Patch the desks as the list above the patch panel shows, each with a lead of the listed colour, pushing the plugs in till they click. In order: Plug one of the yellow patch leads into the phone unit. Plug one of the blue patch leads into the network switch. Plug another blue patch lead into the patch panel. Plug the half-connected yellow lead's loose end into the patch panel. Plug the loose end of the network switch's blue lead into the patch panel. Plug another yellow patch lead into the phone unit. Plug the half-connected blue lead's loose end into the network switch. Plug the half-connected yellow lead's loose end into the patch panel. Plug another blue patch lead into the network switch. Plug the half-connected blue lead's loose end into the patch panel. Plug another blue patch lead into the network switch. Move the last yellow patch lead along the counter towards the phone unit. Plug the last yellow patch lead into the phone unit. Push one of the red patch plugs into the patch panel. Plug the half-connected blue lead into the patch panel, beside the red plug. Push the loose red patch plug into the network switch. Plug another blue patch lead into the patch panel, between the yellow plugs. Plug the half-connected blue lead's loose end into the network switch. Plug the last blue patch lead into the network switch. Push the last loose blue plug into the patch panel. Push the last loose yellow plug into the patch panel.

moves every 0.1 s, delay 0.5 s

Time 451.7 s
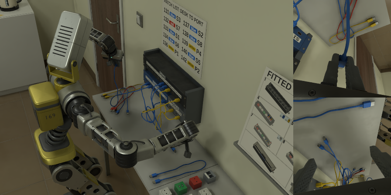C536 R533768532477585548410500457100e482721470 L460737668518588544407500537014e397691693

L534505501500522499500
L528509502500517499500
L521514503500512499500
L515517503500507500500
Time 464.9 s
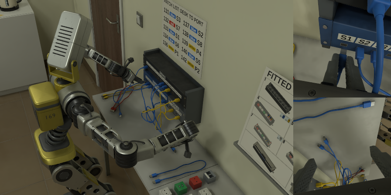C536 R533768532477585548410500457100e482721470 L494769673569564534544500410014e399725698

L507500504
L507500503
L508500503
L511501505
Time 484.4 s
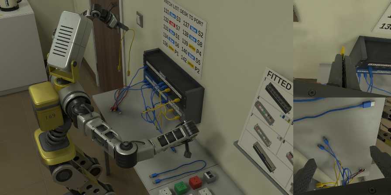C536 R533768532477585548410500457100e482721470 L473696702575561526531503405004e375706698

hold
hold
hold
L500500498
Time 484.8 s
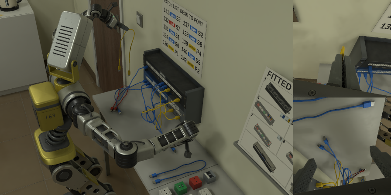C536 R533768532477585548410500457100e482721470 L473696702575561526531503405004e375706698

L498498491497499500500
L495495481494498500500
L491492470492496500500
L488490461489495500500e502489498
L487489454487495499500e503486497
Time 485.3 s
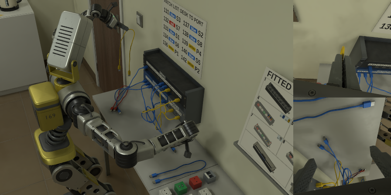C536 R533768532477585548410500457100e482721470 L473696702575561526531503405004e375706698

L486488450486495499500e506484496
L487489449486495499500
L489491450486494499500
L496496452488492501500
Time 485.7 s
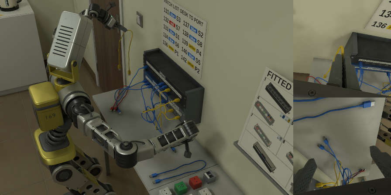C536 R533768532477585548410500457100e482721470 L471694692574563524535494407004e376704698

L504502454490491503500
L512511456491489505500
L518518458492487506500e538472482
L523520459493486507500e542472477
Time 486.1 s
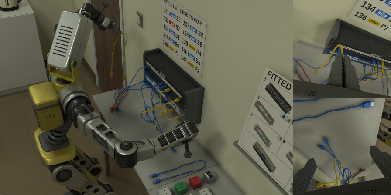C536 R533768532477585548410500457100e482721470 L465689670574565516542474413004e378698697

L524521459493486507500
L524522459493485507500
L524522459492485507500
L524522459492486506500
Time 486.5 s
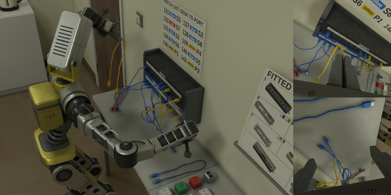C536 R533768532477585548410500457100e482721470 L468692651568571517556465425004e389688693

L524522459491486505500
L524522458491486504500
L524522458491486504500
L525521457490486503500
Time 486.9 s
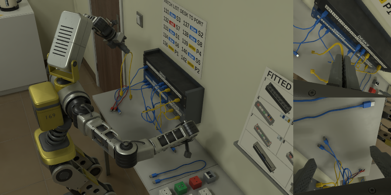C536 R533768532477585548410500457100e482721470 L478701633555580523574465443004e409677681

L525521457490485502500
L525521458490485501500
L525521458490486501500
L524519460490487500500
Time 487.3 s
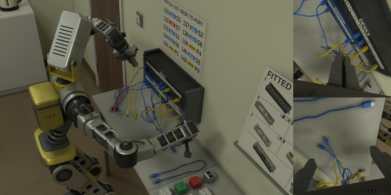C536 R533768532477585548410500457100e482721470 L489711615543587523587466465004e427674666

L521517464491488500500
L517514472492491499500
L512510480495494499500
L507504490497497499500
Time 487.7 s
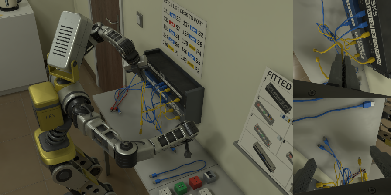C536 R533768532477585548410500457100e482721470 L500720596535592519594466491003e440677648

hold
hold
hold
hold
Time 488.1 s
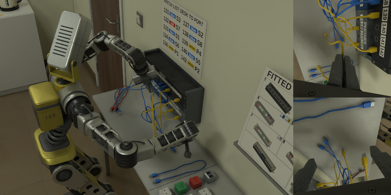C536 R533768532477585548410500457100e482721470 L508727582532594513594466510003e447683634

hold
L500500500
hold
hold
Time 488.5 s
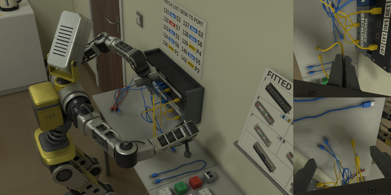C536 R533768532477585548410500457100e482721470 L509728581533594512593466512003e448684632

hold
hold
hold
hold
